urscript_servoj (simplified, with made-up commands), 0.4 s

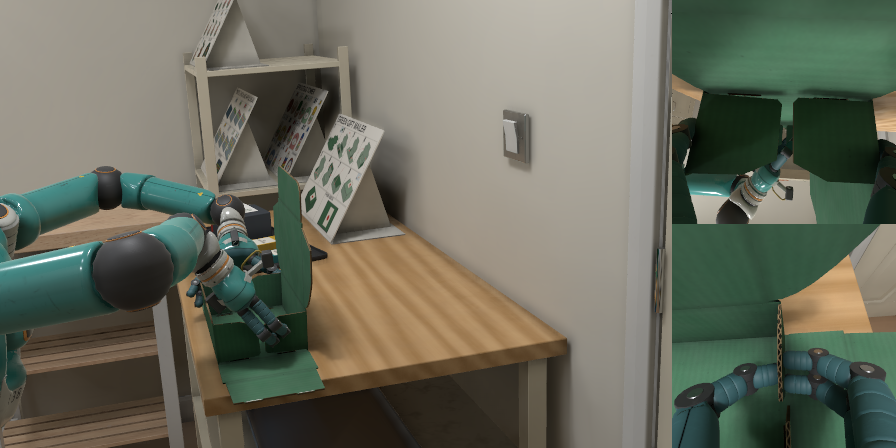R joints 121 63 -84 119 -117 78 -1, 573 -105 35, 60 1 -80, -1 -100 -2, 0, tips 0 -10 128, 12 6 130, -12 6 130. L joints 99 77 -75 95 -26 52 12, 541 107 44, -2 -88 -48, 100 -2 -1, 126, tips 0 91 136, 12 -84 140, -12 -96 133. Torso joints 371. Base. Camera 390 -1341 539, 22 94 -25, 97 -24 -6
right: servoj([2.1163, 1.0936, -1.4613, 2.0703, -2.0463, 1.3563, -0.0133])
right: rq_move(255)
right: set_thumb([0.000, -0.010, 0.128])
right: set_index([0.012, 0.006, 0.130])
right: set_middle([-0.012, 0.006, 0.130])
left: servoj([1.7290, 1.3513, -1.3017, 1.6501, -0.4592, 0.9057, 0.2065])
left: rq_move(0)
left: set_thumb([0.000, 0.091, 0.136])
left: set_index([0.012, -0.084, 0.140])
left: set_middle([-0.012, -0.096, 0.133])
set_torso([0.371])
set_base([0.000, 0.000, 0.0000])

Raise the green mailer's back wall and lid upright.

right: servoj([2.1132, 1.0891, -1.4649, 2.0623, -2.0434, 1.3534, -0.0199])
right: set_thumb([0.000, -0.004, 0.126])
right: set_index([0.012, -0.001, 0.127])
right: set_middle([-0.012, 0.000, 0.126])
left: servoj([1.7297, 1.3492, -1.3007, 1.6431, -0.4587, 0.9090, 0.2064])
left: set_thumb([0.000, 0.084, 0.139])
left: set_index([0.012, -0.070, 0.146])
left: set_middle([-0.012, -0.089, 0.137])
